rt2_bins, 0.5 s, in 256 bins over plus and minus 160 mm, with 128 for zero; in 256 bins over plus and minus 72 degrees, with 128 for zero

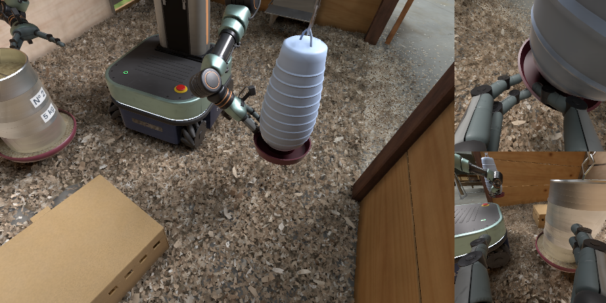R 245 -392 326, 41 89 -19, 91 -41 6, 126, tips 0 -75 146, 12 74 147, -12 74 147. L 217 445 252, -24 72 -65, 86 47 19, 7, tips 0 11 141, 12 -21 146, -12 -4 142. Camera 817 533 825, -62 -20 -76, -37 93 6

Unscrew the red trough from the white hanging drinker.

0 128 128 128 128 128 128 0 128 128 128 128 128 128 128 128 128 108 141 132 134 127 92 255 128 128 128 128 128 128 128 128 129
